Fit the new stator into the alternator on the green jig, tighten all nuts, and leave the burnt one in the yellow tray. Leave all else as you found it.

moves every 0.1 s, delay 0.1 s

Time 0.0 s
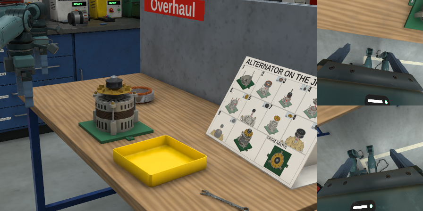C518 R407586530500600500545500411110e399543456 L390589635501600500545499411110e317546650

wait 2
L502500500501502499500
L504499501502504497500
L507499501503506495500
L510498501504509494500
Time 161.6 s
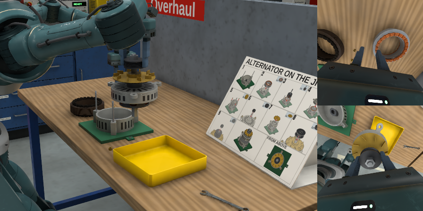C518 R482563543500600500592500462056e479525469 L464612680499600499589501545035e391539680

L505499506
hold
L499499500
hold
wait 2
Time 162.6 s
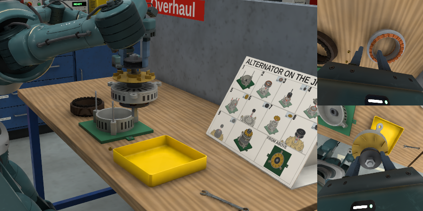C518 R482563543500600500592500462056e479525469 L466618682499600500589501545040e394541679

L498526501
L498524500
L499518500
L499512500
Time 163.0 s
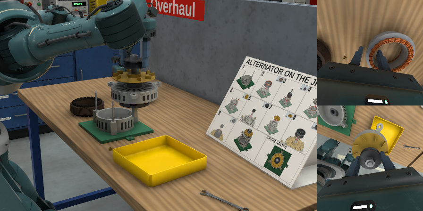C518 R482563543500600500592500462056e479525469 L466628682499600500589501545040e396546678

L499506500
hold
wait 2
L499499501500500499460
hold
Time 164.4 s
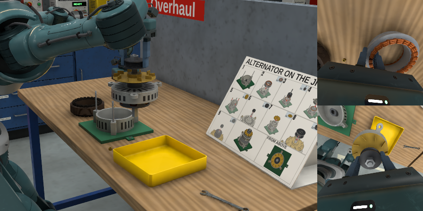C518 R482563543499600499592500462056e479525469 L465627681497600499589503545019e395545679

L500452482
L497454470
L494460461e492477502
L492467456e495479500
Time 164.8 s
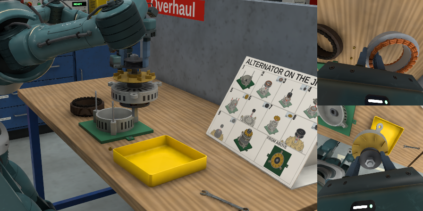C518 R482563543500600500592500462056e479525469 L463611670498600499589502545019e392537680

L491471454
L491474453
L491476452
L491477451
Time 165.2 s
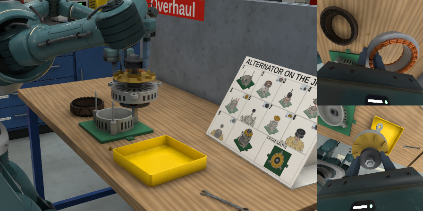C518 R482563543499600500592500462056e479525469 L459602651498600499589502545019e392531679

L490479450
L490481450
L490482450e515485489
L490484450e519486486
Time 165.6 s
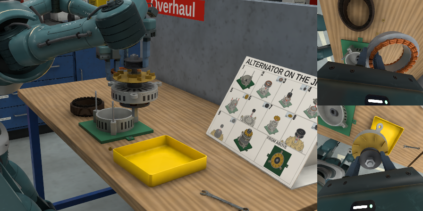C518 R482563543500600500592500462056e479525469 L455596630498600500589502545019e397526675

L490485450e521487484
L490487450e523488481
L490489451e524487478
L490492451e525489476
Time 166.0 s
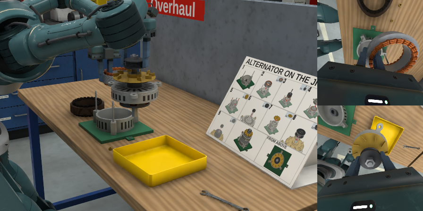C518 R482563543499600500592500462056e479524469 L451592608498600499589502545019e408522668

L491495459e522492478
L493499470e517496482
L496501484e510498489
L498499494e504498494
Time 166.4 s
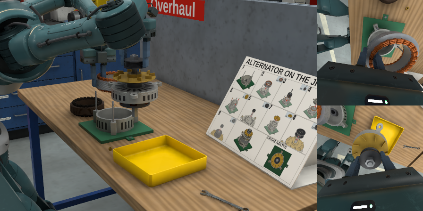C518 R482563543500600500592500462056e479524469 L448593594498600499590502544019e415521660

Le500497498
hold
L499495501502500497500
hold
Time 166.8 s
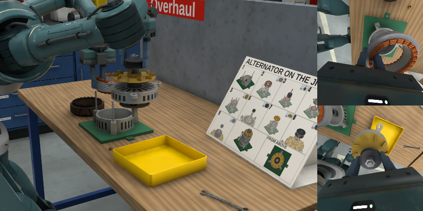C518 R482563543499600500592500462056e479524469 L448593594498600499589502545019e416521660

hold
L499506501
L499517501500500498500
L498524500499500499500
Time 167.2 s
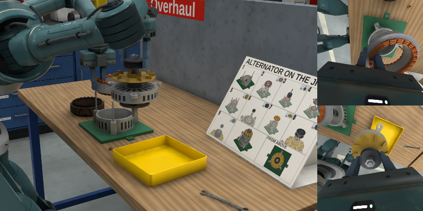C518 R482563543500600500592500462056e479524469 L448598594498600499590502544019e416523660

L499524500
L499520500501500498500e506510496
L499515500e505507496
L499510500e503503497
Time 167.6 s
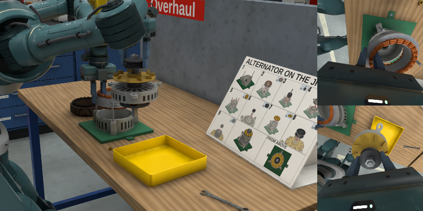C518 R482563543500600500592500462056e479524469 L448608594497600498589504544019e419529660

L499508501e502503498
L499505501e502501497
L499503500e502500497
L499501500e501502499
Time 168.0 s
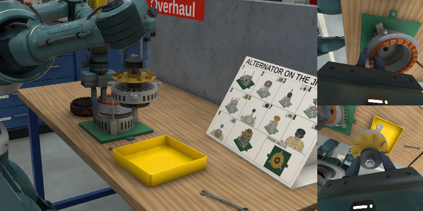C518 R482563543499600500592500462056e479525469 L448613594497600498590503544019e420531659

L500499501e501500498
L501498502e500498499
L501498501e501499498
L501498501e501499498
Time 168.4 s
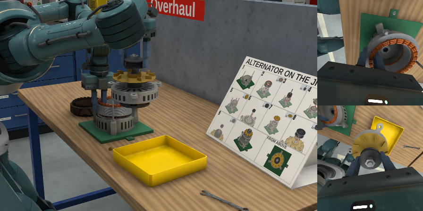C518 R482563543499600500592500462056e479524469 L449615595497600498589503545019e420533659

L501499501502500496500e501497498
L499500500e501497498
L498500500502499496500e501498498
L498501500e501497498
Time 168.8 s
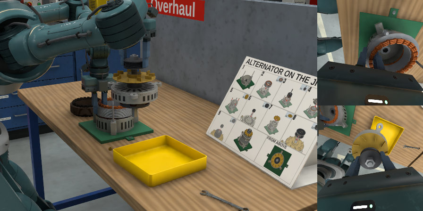C518 R482563543499600500592500462056e479525469 L449616595499600499589501545019e420533659

L497501500502500497500e502500497
L498499500e501499499
Le500498500
Le500497499
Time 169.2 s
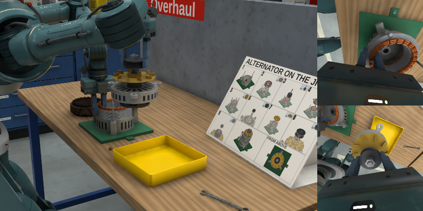C518 R482563543500600500592500462056e479524469 L449618594501600500589499545019e421534658

Le500497499
hold
L498501501499500500517
hold
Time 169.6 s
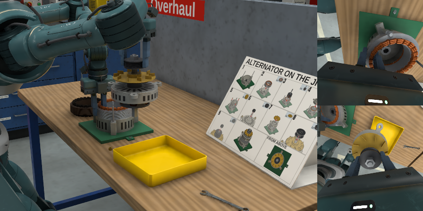C518 R482563543500600500592500462056e479525469 L449618594501600500590500544022e421534659

hold
hold
L499498500
L499489500e499489499
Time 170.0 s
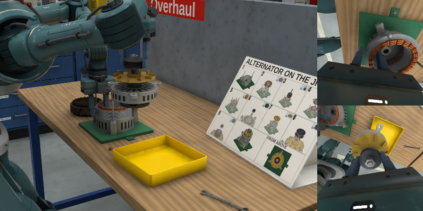C518 R482563543500600500592500462056e479525469 L449618595500600499590500545036e420534659

L499478500e497485500
L499468500e494482502
L499462501500498500500e492480502
L499464503500492500500
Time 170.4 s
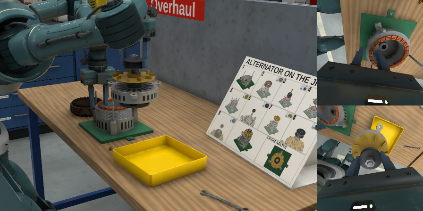C518 R482563543500600500592500462056e479524469 L449606595501600499589500546036e418526660

L500472507500483500500
L502483517500469500500
L504491526501457500500
L505497531501452500500
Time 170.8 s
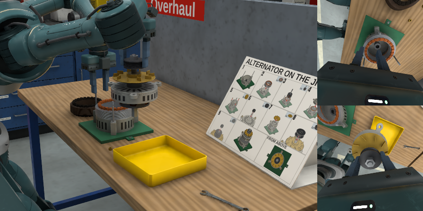C518 R482563543500600500592500462056e479524469 L450597601501600500563500578036e412522664

L505500532500451500500e483495512
L505502532500450500500
L505504532500451500500
L505507532500451500500
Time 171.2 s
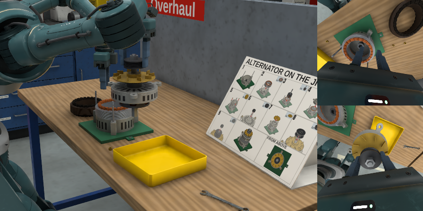C518 R482563543500600500592500462056e479524469 L453598615500600500495500600036e405521669

L505508531501451500500
L505509530501450500500e490499506
L505511530501450500500
L505512530501451500500
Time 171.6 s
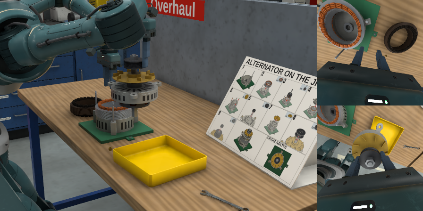C518 R482563543500600500592500462056e479525469 L456603628500600500429500571036e401522672

L504515529500451500500
L504517527500451499500
L504520524501451499500
L503523520501451500500e502506501
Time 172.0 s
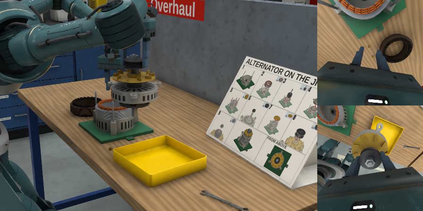C518 R482563543500600500592500462056e479525469 L458610639500600500400500506036e398525675

L502524516500453500500e504507500
L500521511500461500500e505507499
L499516506501472500500
L499508501501485499500
